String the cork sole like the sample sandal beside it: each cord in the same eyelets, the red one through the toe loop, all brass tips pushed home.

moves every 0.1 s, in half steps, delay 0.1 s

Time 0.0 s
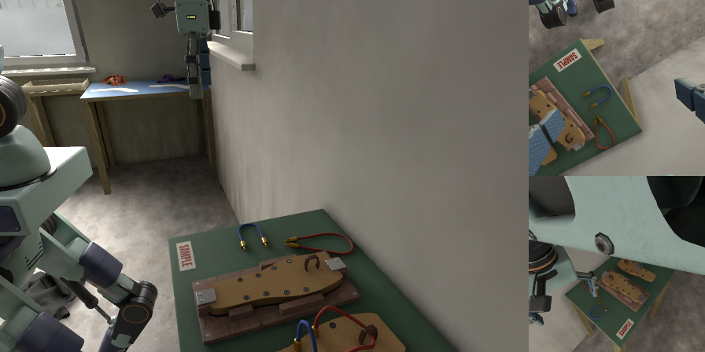C526 R465539436500600500498500600138e385449406

hold
B500499500
B501496500
B501493500
B502489500
B502485500
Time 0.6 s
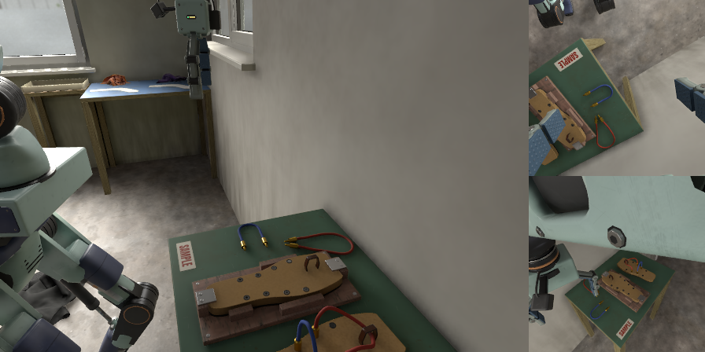C526 R466539434500600500498500600138e386449404

B503481501
B503478501
B504475500
B504473500
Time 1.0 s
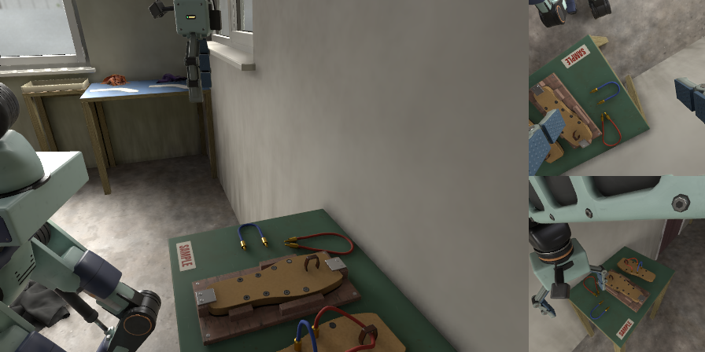C526 R467539426500600500498500600138e387449396

B504471501
B505468501
B505466500
B505465500
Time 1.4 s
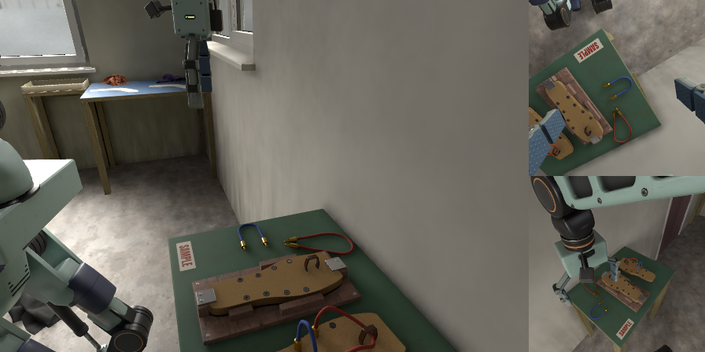C526 R469539414500600500498500600138e389449383

B505464501
B506462501
B506462501
B506462501
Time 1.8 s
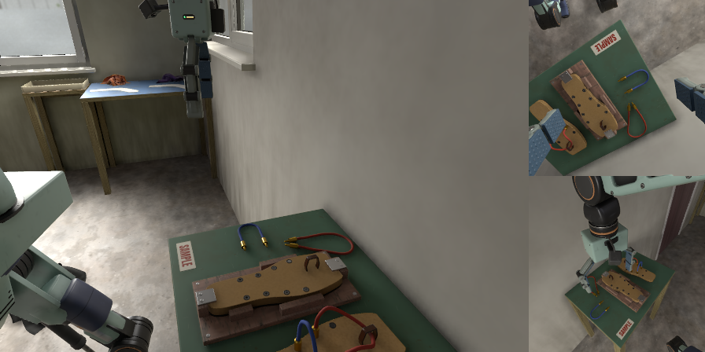C526 R472539398500600500498500600138e392449367

B506462500
B505463500
B505464501
B505466501
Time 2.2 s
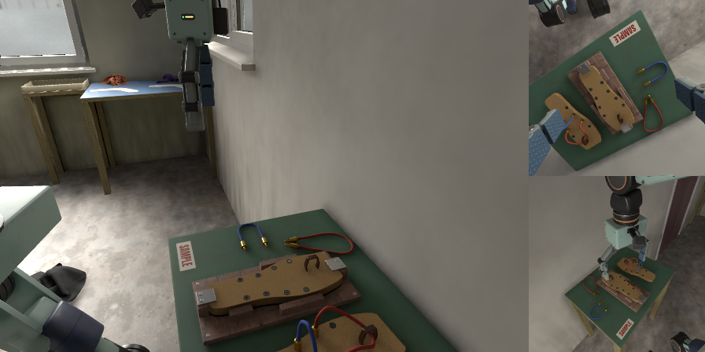C526 R475539381500600500498500600138e395449351

B505467500
B505469500
B504472501
B504474501
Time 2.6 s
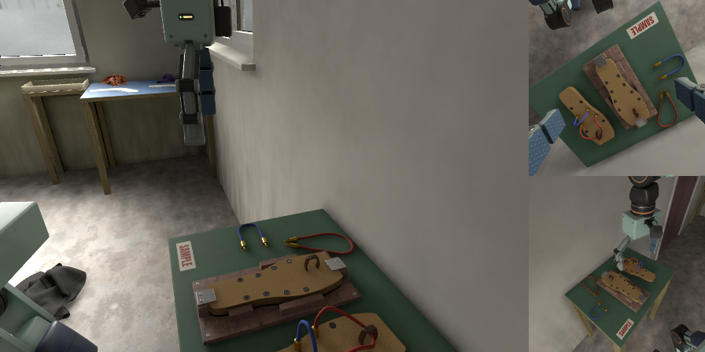C526 R478539366500600500497500600138e398449336

B504477500
B503480500
B502484500
B502487501
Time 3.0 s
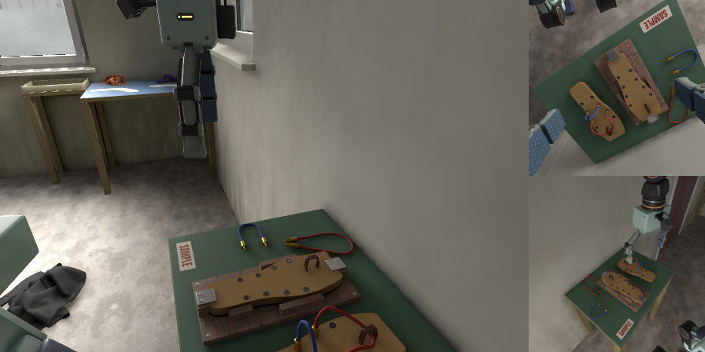C526 R480539356500600500497500600138e400449326

B501491500
B501495500
hold
hold
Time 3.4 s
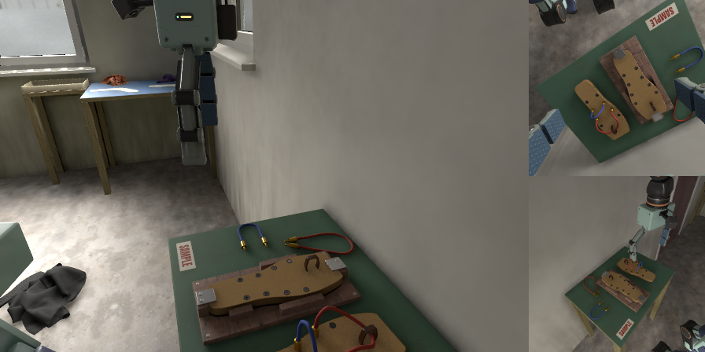C526 R480539352500600500497500600138e401449322

hold
hold
hold
R509520511500478498491
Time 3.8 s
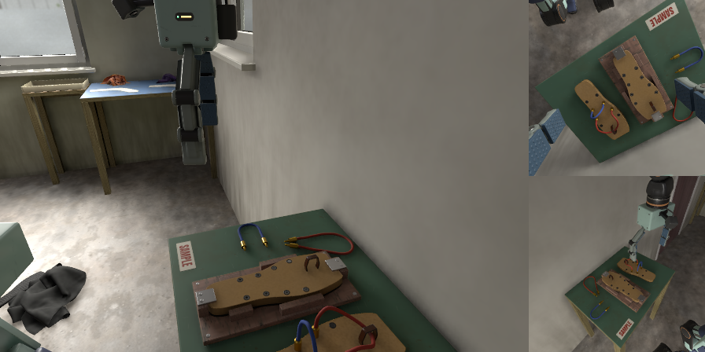C526 R480539352500600500497500600138e401449322

R520542525502454496477
R528560536502434494500
R533570540503420492475
R535574544505414492500
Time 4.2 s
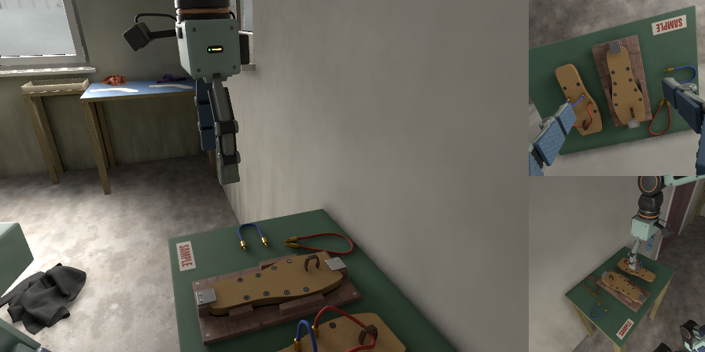C526 R485549358503600502459500591113e406450324

R537576544505414492476
R537576544508414494500
R537574542510416495477
R539574542510416495500
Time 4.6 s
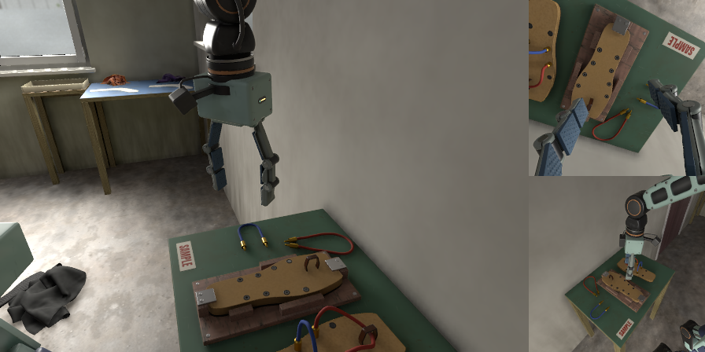C526 R493566368504600509412499547084e418454328

R539574544510416495478
R539572544510418497500
R539572542510418499478
R541572542510418501500
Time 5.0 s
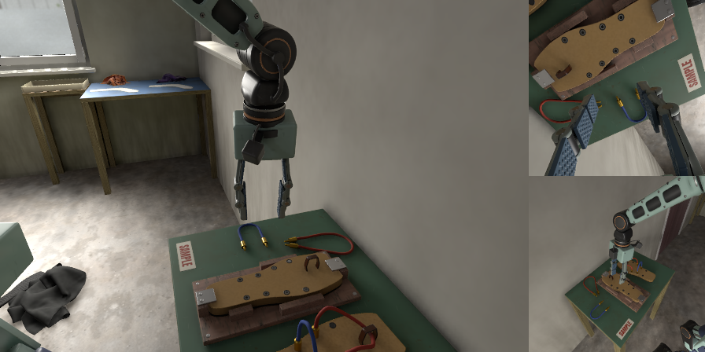C526 R501582377497599516401499484056e437464330

R541572544510418501481
R541570546508418503500
R541570548506418504490
R543568553506422504500
